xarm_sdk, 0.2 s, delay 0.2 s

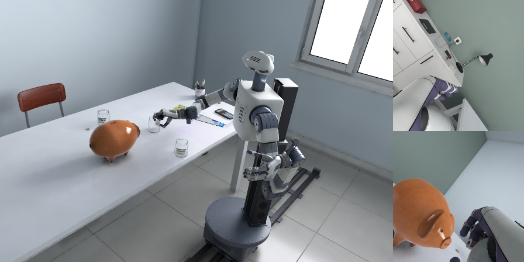R 578 -164 170, 69 -3 -72, 72 -2 69, 21, tips 17 21 107, 17 72 108, 6 43 74, -10 40 66, -22 39 60. L 272 538 370, 93 -38 3, -38 -91 19, 96, tips 15 12 123, 21 -106 124, 4 -106 125, -13 -107 122, -28 -104 102. Base. Camera 778 1592 1119, -22 -85 -48, -98 19 10
right.set_servo_cartesian([577.8, -163.8, 170.2, 136.1, 0.1, 88.0])
right.set_gripper_position(185)
right.move_thumb(16.5, 21.5, 106.6)
right.move_index(16.8, 71.7, 107.8)
right.move_middle(6.0, 43.0, 74.2)
right.move_ring(-9.8, 40.1, 65.8)
right.move_little(-21.6, 39.3, 59.6)
left.set_servo_cartesian([272.1, 537.6, 369.6, 80.2, -79.1, 77.4])
left.set_gripper_position(850)
left.move_thumb(15.0, 12.0, 123.1)
left.move_index(21.1, -105.6, 124.2)
left.move_middle(3.9, -106.2, 125.3)
left.move_ring(-12.6, -106.9, 121.5)
left.move_little(-28.2, -104.4, 102.2)
base.move(0.0, 0.0, 0.0)

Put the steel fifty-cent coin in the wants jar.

right.set_servo_cartesian([650.7, -229.7, 172.9, 126.4, -0.1, 83.0])
right.set_gripper_position(189)
right.move_thumb(16.4, 21.3, 106.6)
right.move_index(16.1, 72.3, 107.6)
right.move_middle(6.0, 43.1, 74.3)
right.move_ring(-9.9, 40.0, 65.7)
right.move_little(-21.7, 39.5, 59.0)
left.set_servo_cartesian([272.2, 537.6, 369.8, 80.2, -79.1, 77.4])
base.move(-0.1, -0.1, 0.0)
